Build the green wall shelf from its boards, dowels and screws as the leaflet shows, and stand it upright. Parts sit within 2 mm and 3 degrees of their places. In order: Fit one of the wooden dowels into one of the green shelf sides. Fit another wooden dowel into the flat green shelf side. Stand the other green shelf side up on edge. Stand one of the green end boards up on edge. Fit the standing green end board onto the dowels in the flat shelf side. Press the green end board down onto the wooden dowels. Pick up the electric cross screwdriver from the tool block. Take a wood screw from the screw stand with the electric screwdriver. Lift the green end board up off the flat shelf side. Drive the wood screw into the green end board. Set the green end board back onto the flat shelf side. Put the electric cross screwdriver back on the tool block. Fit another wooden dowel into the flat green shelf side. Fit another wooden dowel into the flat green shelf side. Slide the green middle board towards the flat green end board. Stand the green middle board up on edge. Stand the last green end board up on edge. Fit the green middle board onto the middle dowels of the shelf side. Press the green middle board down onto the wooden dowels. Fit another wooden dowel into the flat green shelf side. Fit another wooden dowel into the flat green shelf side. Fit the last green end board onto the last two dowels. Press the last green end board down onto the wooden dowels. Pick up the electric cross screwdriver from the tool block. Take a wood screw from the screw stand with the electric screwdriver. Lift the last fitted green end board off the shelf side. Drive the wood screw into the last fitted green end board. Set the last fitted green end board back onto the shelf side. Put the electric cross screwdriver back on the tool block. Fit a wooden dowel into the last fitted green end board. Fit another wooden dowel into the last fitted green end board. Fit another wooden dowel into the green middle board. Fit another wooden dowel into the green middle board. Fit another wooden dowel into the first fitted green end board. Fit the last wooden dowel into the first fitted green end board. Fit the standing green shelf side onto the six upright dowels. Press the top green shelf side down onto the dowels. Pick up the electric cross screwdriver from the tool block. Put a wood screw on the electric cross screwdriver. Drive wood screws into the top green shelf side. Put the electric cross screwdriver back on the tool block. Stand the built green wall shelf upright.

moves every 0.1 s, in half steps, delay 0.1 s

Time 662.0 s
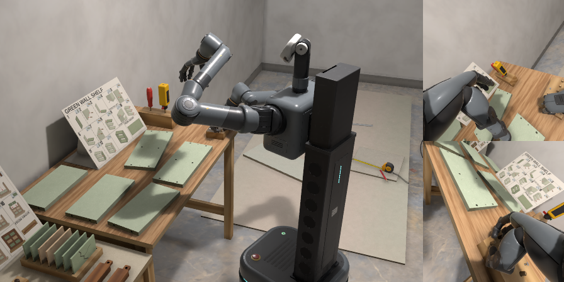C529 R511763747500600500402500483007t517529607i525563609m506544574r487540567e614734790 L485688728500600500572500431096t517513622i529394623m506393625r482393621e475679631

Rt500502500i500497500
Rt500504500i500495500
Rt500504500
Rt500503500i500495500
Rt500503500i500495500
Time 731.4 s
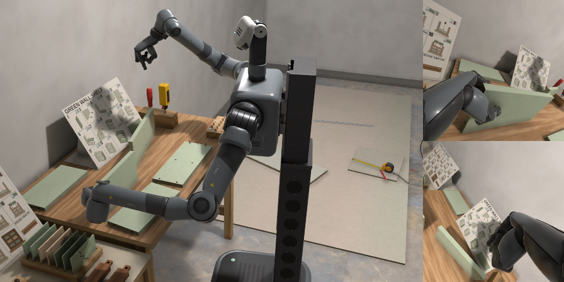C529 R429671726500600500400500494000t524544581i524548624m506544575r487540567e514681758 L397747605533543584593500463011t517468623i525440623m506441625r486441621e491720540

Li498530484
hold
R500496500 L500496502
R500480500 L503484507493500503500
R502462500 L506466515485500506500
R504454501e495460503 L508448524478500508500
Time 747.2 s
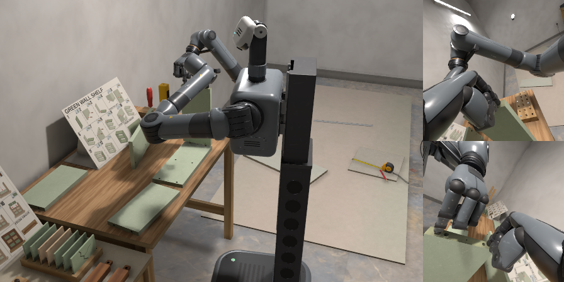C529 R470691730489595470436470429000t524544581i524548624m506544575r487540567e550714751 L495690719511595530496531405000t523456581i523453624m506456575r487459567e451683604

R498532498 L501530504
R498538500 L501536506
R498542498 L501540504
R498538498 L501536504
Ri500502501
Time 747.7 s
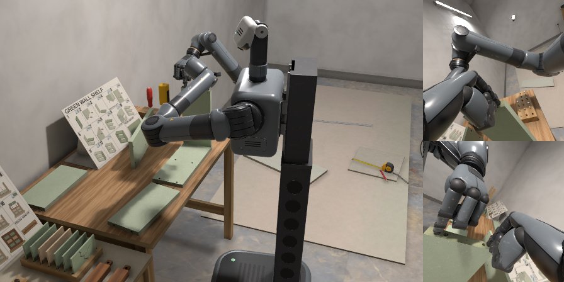C529 R470693730488595470436469429000t524543581i523546623m506544575r487540567e552716750 L495693719511594532496532405000t523456581i523453624m506456575r487459567e451685603

hold
hold
R498540500 L501538506
R498544500 L501544508
R496544501 L498546510
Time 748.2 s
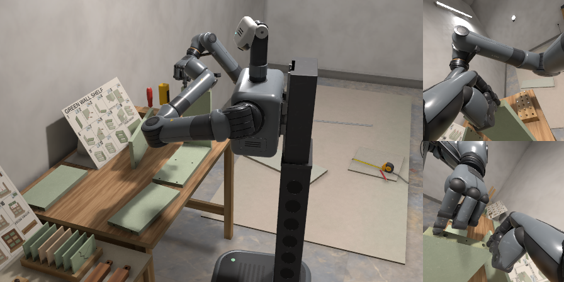C529 R470694729487595470436469429000t524544581i523545623m506544575r487540567e552716750 L495693719511594533496533406000t523456581i523453624m506456575r487459567e451685603

R493546503 L496548511i500501500
R500546500i500504501 L502548511
R507546497i500505502 L509548508
R504546499 L507546507
R496506511498500500500i500503501 L494504511498500500500i500500499
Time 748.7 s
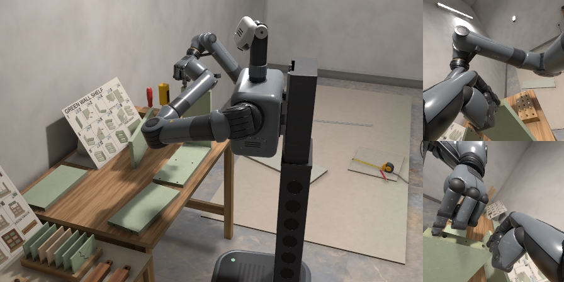C529 R469694729487595471436469429000t524544581i523544623m506544575r487540567e552716750 L495693718511594533496534406000t523457581i524453624m506456575r487459567e451686603

Ri500505502
R495506505
Ri500500501
hold
Li500498501
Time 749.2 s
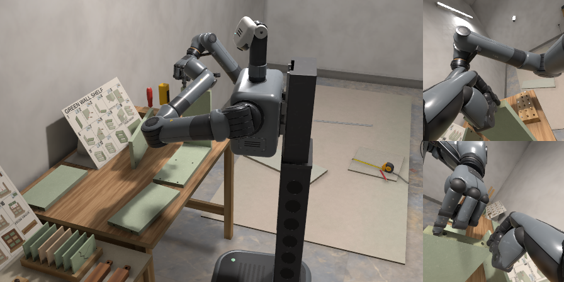C529 R469694730486594470436468430000t524544581i524548624m506544575r487540567e551716750 L495693720511594533496533406000t523457581i523453624m506456575r487459567e451686603

R500500500 L500498500
R503486496i500504502 L501486494
R503470494i500504502 L501470492i500500499
R503460496i500498500 L501460494
R502468498 L503464496
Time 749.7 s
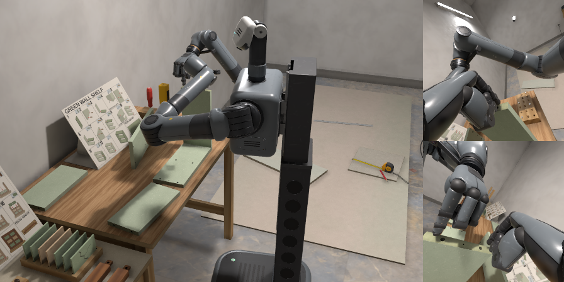C529 R470688730487594470436469430000t524544581i524551625m506544575r487540567e549714752 L495687719511594532496533406000t523456581i523453624m506456575r487459567e450683603

R502484500 L502482500i500499500
hold
hold
hold
hold
hold
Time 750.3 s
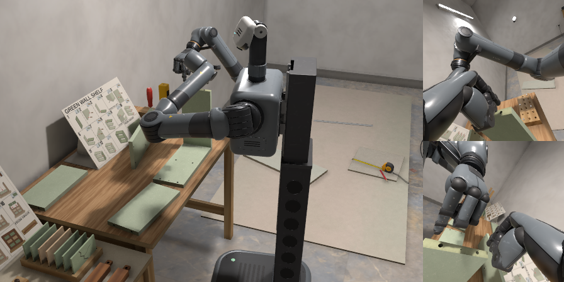C529 R470686730487594470436468430000t524544581i524547624m506544575r487540567e549713753 L495685719511594532496533406000t523457581i523453624m506456575r487459567e450681604

L500504500
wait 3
Rt500500501i500501500
Rt499499515i501515504m500501509r500499503
Rt496483536i503536505m500512531r500500521
Rt494455540i505550500m500541546r499524548
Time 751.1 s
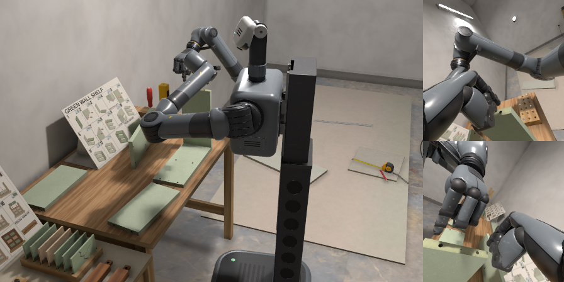C529 R470686730487594470436468430000t523544589i524555626m506544580r487539569e549713753 L495685719511594532496533406000t523457581i523453624m506456575r487459567e450681604

Rt495449527i504544495m500553539r496559550
Rt497460509m500550519r495561532
Rt499478498m500530503
Rt499491498r498520498
hold
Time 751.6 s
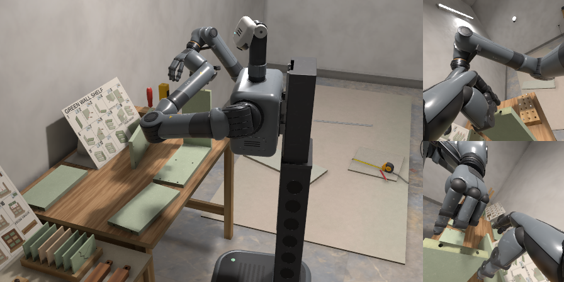C529 R470686730487594470436468430096t517489622i529601625m506604625r483599622e549713753 L495685719511594532496533406000t523457581i523453624m506456575r487459567e450681604

Rm500502500
R497504506502500500500t500507501i500498500m500495500r500496500
R490510521506496501500t500513501i499492500m500489500r501489500
R481516537511494504500t500515501i499490500m500488500r501489500e500478512
R472524556515492505500t500507500m500488500r501489500e508462522
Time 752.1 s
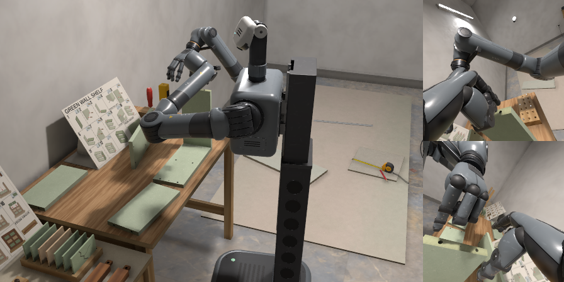C529 R468688733487595472438470428084t517497623i528595626m506599624r483599621e548711754 L495685719511594532496533406000t523457581i523453624m506456575r487459567e450681604

R468530570519490505500t500504500i500500499m500495500r500496500e500462522
R464532579521488508500t500503500m500499500r500496500e485470518
R462534581521486508500t500501500i500499499m500498500e490458521
R462536583523488506500i500497500m500498500e492454521
R464534583523488508500e481464515
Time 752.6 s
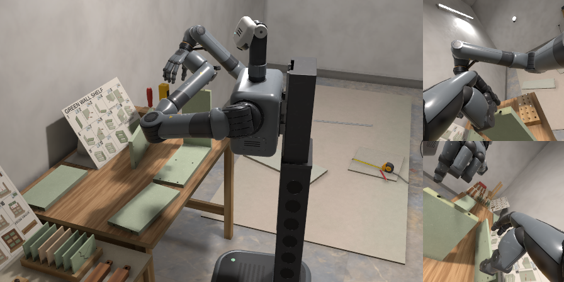C529 R459697754484598488448481417071t517504623i528591625m506591625r483591621e547700760 L495685719511594532496533406000t523457581i523453624m506456575r487459567e450681604

R464534583523488508500
R464534581523488508500
R465532575521490508500
R471528566519490505500
R478520549515492505500
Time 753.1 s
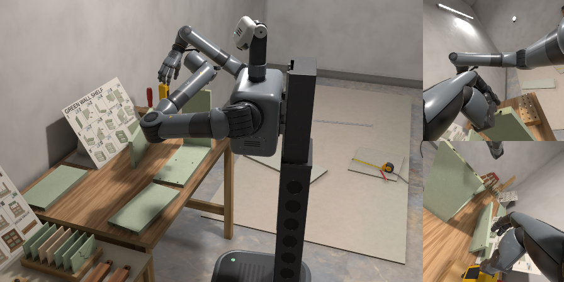C529 R450706776479598505458495409070t517503623i527590625m506590625r484591621e538694761 L495686719511594532496533406000t523457581i523453624m506456575r487459567e450681604

R484514532511496504500
R493506515
hold
hold
hold
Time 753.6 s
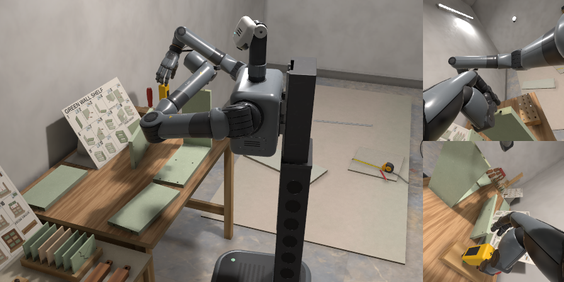C529 R448709782477597511461501408070t517503623i527590625m506590625r484591621e536693762 L495685719511594532496533406000t523457581i523453624m506456575r487459567e450681604

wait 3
R498498498
hold
hold
R500500500
R500502500
R499516504500498500500
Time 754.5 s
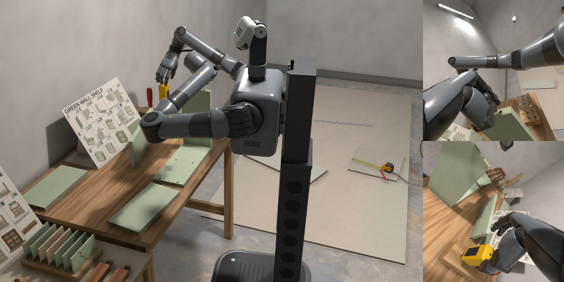C529 R447708782477597511461501408070t517503623i527590625m506590625r484591621e536693762 L495685719511594532496533406000t523457581i523453624m506456575r487459567e450681604

R494534509
R490550510498498502500
R487558508
R485562508
R485562506
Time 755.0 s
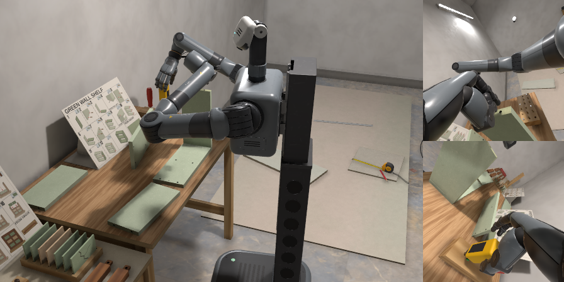C529 R445720784476597509462499407070t517503623i527590625m506590625r484591621e534697760 L495686719511594532496533406000t523457581i523453624m506456575r487459567e450681604

R487554506
R489546504
R491534503
R494528501
R496516501
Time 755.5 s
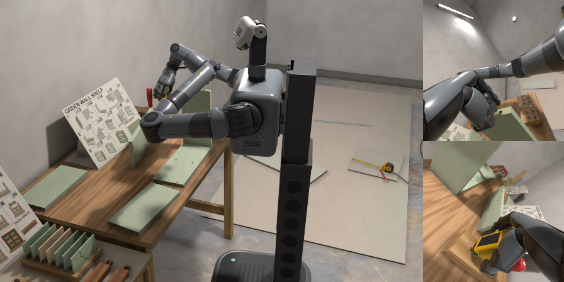C529 R442733785476597509462500407070t517503623i527590625m506590625r484591621e531700758 L495686719511594532496533406000t523457581i523453624m506456575r487459567e450681604

hold
hold
Rt500503500i500499500m500498500r500499500
Rt500506500i500496500m500495500r500496500
Rm500495500r500501500
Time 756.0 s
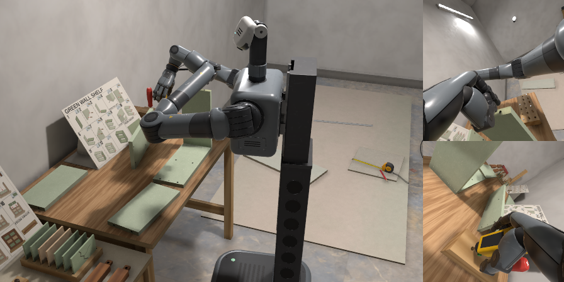C529 R442734786475596510462499407068t517504623i527589625m506589625r484590621e531700758 L495685719511594532496533406000t523457581i523453624m506456575r487459567e450681604

Rt500506500i500496500m500495500
Rt500505500i500496500m500495500
Rt500505500i500496500m500495500
Rt500504500i500496500m500495500
Rt500504500i500496500m500495500
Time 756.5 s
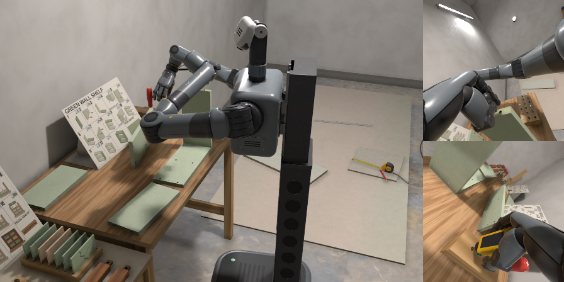C529 R442734786475596510462500407053t517513623i527583625m506582625r483591621e531700758 L495685719511594532496533406000t523457581i523453624m506456575r487459567e450681604

Rt500504500i500495500m500501500
Ri500495500m500501500
Rt499503500i500495500
Rt499503500i499495500
Ri499494500
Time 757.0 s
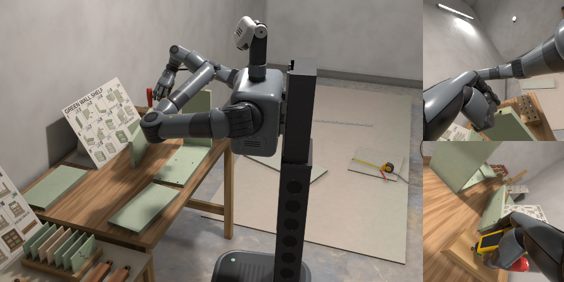C529 R442734785475596509462499407045t517517623i526576625m506582625r483591621e531700758 L495685719511594532496533406000t523457581i523453624m506456575r487459567e450681604

Rt500503500i500499500
hold
Rt500499500
Rt501516497i499487497m500494499r500498500
Rt504538487i498474493m500487497r500495500
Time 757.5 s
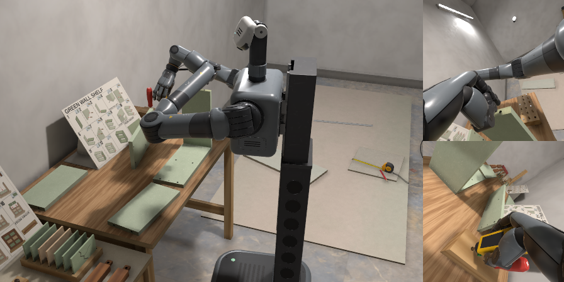C529 R442734786475596509462499407043t516519623i526575625m506582625r483591621e531700758 L495685719511594532496533406000t523457581i523453624m506456575r487459567e450681604

Rt508554472i497464486m500481495r501491500
Rt508553471i497464486r501491500
Rt509553470i497462485m500480494r500492499
Rr500493499
Ri497462484r500494499
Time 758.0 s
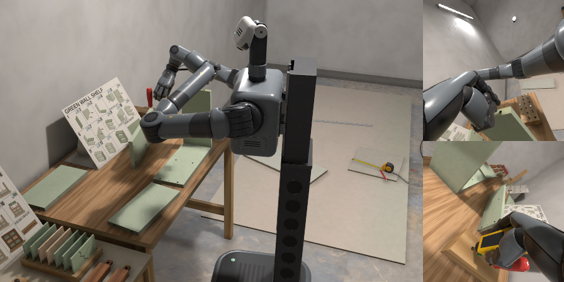C529 R442734786476597510462500407036t515523623i526574625m506579624r484581621e531700758 L495685719511594532496533406000t523457581i523453624m506456575r487459567e450681604

Rt510553469r500495500
R500502500
R500490500
R500472500
R500454500t509550473i497464486m500481495
